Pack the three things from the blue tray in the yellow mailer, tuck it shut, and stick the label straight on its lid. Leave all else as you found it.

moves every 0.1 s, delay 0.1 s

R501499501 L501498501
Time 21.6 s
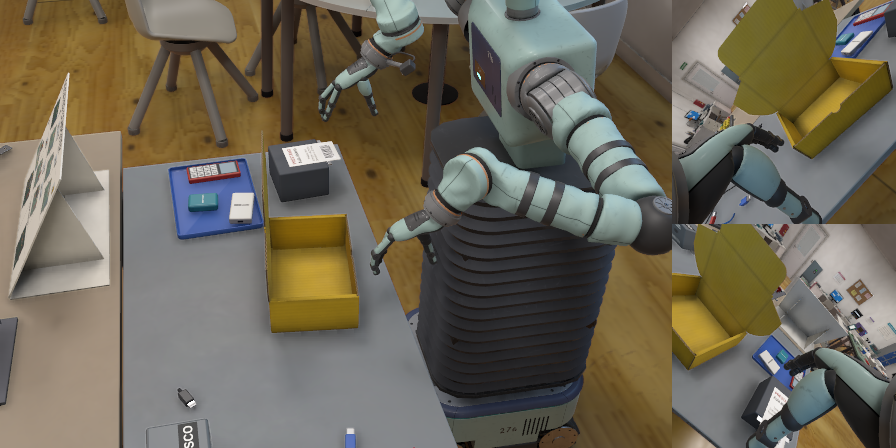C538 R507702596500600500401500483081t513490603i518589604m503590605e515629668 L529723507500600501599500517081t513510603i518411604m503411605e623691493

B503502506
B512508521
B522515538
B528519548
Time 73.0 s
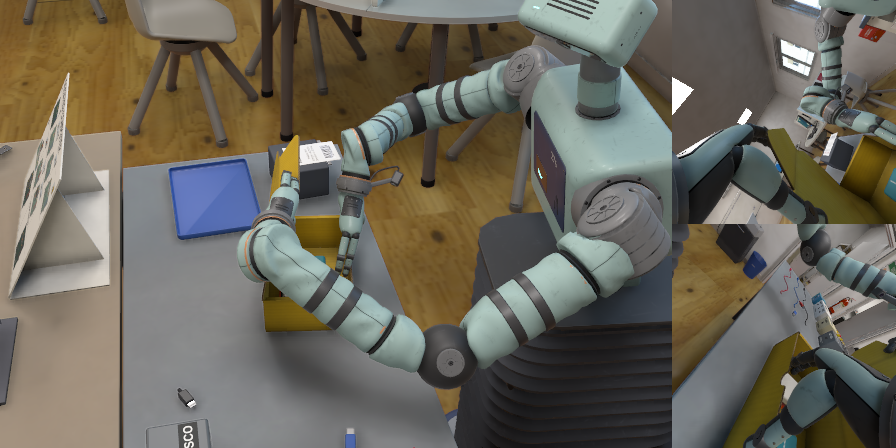C538 R505742536486599500486498401081t515488602i517593602m503593604e541718623 L479700511483574565476561424081t518513601i515402599m503405603e540711443

L506510499481504510500t492504498i504504501m500501500
Rt496499500i503496502 L504511500479502509500t495497500i503506503m500502500
Rt496498499i502496502m500499500 L502512500477499507500t497495501i502508503
Rt498503501i502494502m500498500 L499512500476495505500t498494502i502509505m500503501
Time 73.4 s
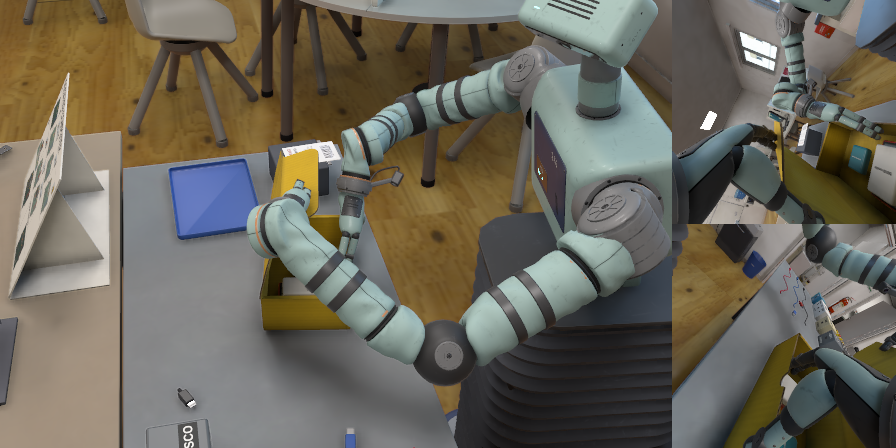C538 R506742536486599500485498401081t515486602i516593602m503592604e541718623 L481704510474586544466535413081t515512602i516400598m503406603e539707441

R501499501t498507502i502494502m500497501 L498512501478492503500t498492502i501511504m501505501
Rt499506502 L498508501486494502500t499492502i500509503
Lt499495501i500504501
R501499500500499500500i502499500 Lt500499500m501506502
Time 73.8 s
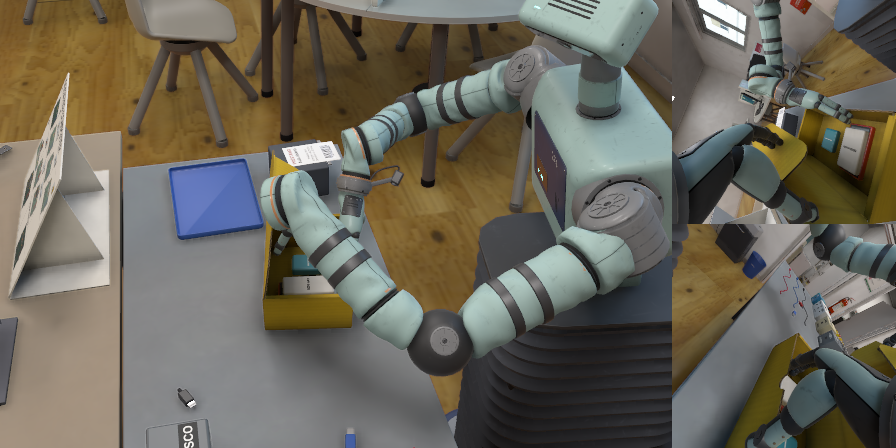C538 R506742536486599500486498401081t514490603i516589604m503590605e541718623 L480708510468592521472512405081t513503604i517412603m503404601e537701440

Rt498500500i501500500m500501500 Lt500512497i500495499m501502502
Rt498499500i501501500 Lt500514496i500494498m501501501
R501497500500500500500 L501499499i500495499m501501501
R501488500500505500500t499498499i502502499m500502499 L501493500
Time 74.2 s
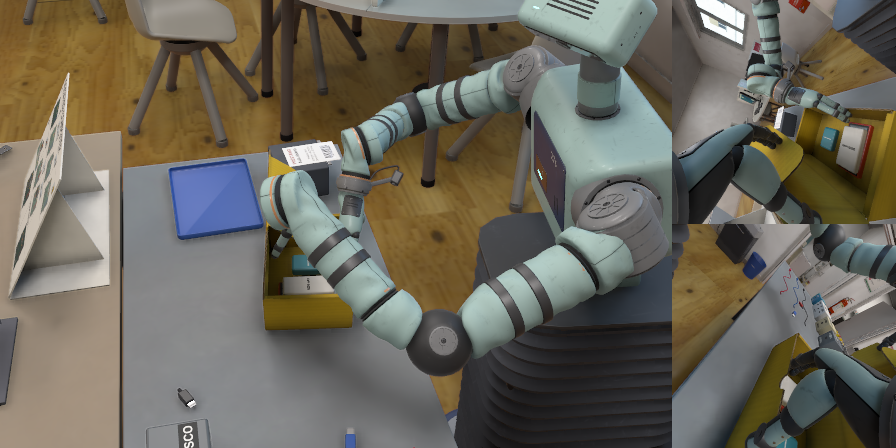C538 R506742536486599500486498401081t514490603i516590604m503590605e541718623 L480708509468592520472511405081t513513601i518407602m503404602e536701440

R500477501500509501500t499496498i502503498m500503498 L500486500
R493465509497503504500t499495498i501504498m500504498e497487508 L499480500
R485456517493493507500 L498475500m501503501
R480452523491486509500 L497473500501501500500m500501500
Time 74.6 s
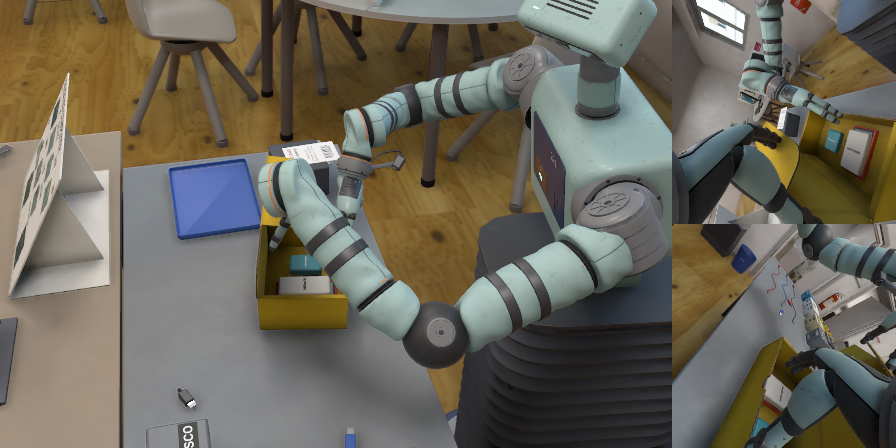C538 R503730538482598497481494402081t513486601i518593602m503594603e540714625 L479701509468593520472511405081t513516600i517405601m504405603e535697440

R478450527490483511500 L496476498504502501500
R476449527490482511500e501488510 L493482495507504504500
R476449526490481511500e497490503 L490489493510506506500m500499500
R475451525489481511500e493488498 L490495492512506506500
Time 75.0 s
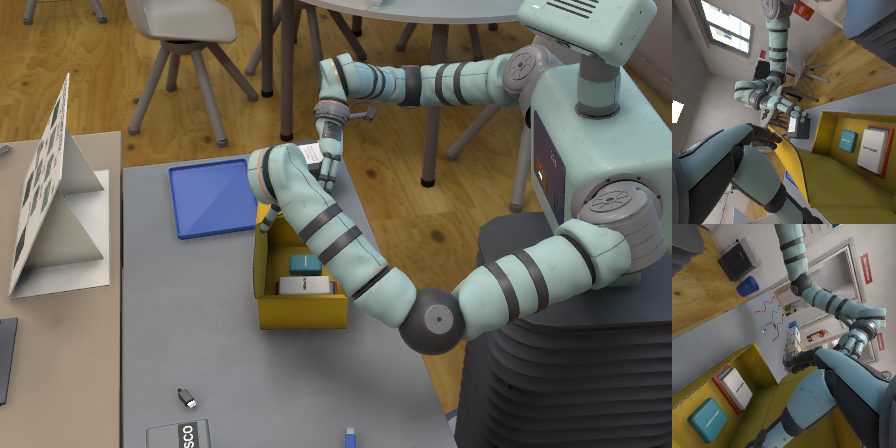C538 R492709549471593476509478403081t512485601i518594602m503595603e541706632 L476693508466590529467517407081t513516600i517406602m504406603e533692441

R473455524489482511500e488487493 L490498491512506505500
R468467519490482511500e483490483 L490499492512507505500
R462481513491482511500 L491500493511507506500
R460498506492484510500 L493503493509505505500
